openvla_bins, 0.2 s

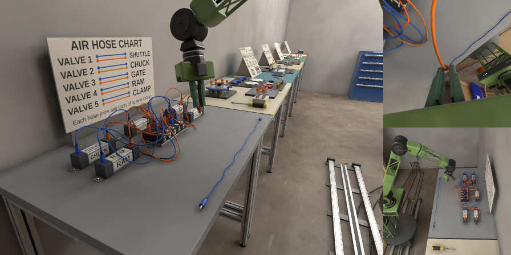R 25 -58 702, 13 99 10, 88 -16 44, 11. Base. Camera 371, 1 -93 -37

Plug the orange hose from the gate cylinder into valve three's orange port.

124 119 150 149 107 133 1 128 128 128
